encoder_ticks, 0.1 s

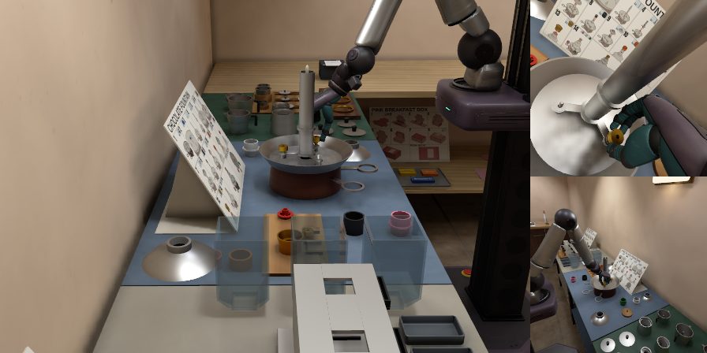R joints 5 34 22 120 -118 19 123, 516 101 127, 0 0 -100, 100 1 0, 18, tips 15 30 125, 24 62 125, 6 63 125, -11 43 56, -22 42 51. Torso joints 689. Base. Camera 658 1598 642, 0 -92 -39, -100 0 -1
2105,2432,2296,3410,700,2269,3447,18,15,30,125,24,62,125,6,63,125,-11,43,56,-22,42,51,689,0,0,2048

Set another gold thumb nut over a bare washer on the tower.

2113,2438,2307,3413,679,2280,3466,2,16,43,122,23,57,124,6,56,123,-11,43,56,-21,41,51,689,0,0,2048
